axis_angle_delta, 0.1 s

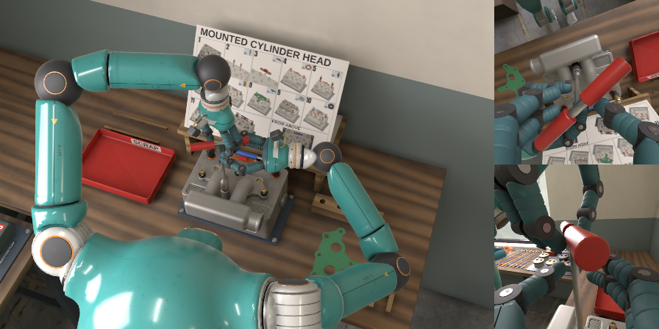R 389 0 346, -20 98 0, 98 20 0, 22, tips 0 -20 146, 12 19 147, -12 19 147. L 379 13 389, 0 0 -100, 46 89 0, 37, tips 0 28 145, 12 -26 147, -12 -26 146. Base. Camera -434 -298 1531, 55 17 -82, 26 -96 -2

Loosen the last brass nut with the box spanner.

right position: 0.0 0.0 0.0; gripper: 2.2; thumb: 0.0 0.0 0.0; index: 0.0 0.0 0.0; middle: 0.0 0.0 0.0
left position: -0.1 -0.1 0.0; rotation: 0.00 -0.01 1.00 12.5; gripper: 3.5; thumb: 0.0 -0.1 -0.1; index: 0.0 0.0 0.0; middle: 0.0 0.1 0.0
base: 0.0 0.0 0.0
